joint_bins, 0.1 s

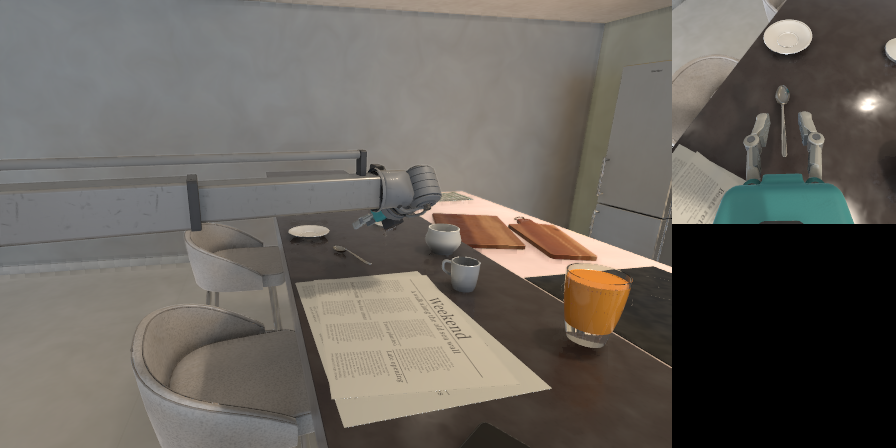R joints -61 295 295 54 -106 -101, 410 963 95, -82 14 -56, 17 99 0, 32. Torso joints 795. Camera 933 260 339, -63 73 -27, 75 66 1

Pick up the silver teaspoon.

128 128 128 128 128 128 116 120
